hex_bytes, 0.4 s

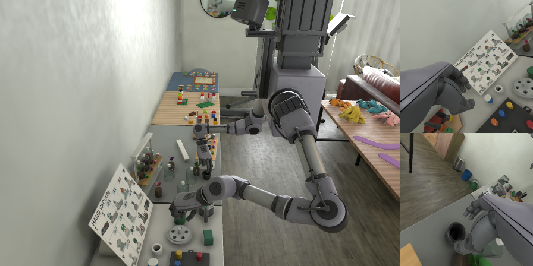R 54 1010 1496, 0 100 -1, 29 -1 -96, 62, tips 15 8 124, 24 85 125, 5 85 125, -11 40 66, -27 38 60. L -51 769 821, -16 99 5, 94 17 -30, 23, tips 15 -28 124, 22 -66 125, 5 -66 125, -11 -40 66, -27 -38 60. Base. Camera 1092, 1 46 89, 100 -1 0

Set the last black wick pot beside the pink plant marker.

7FB80785A7FE7F77EC59A800800800800800800800800800800800800800800800800800800800800800C12800800800800800800800800800800800800800800800800800800
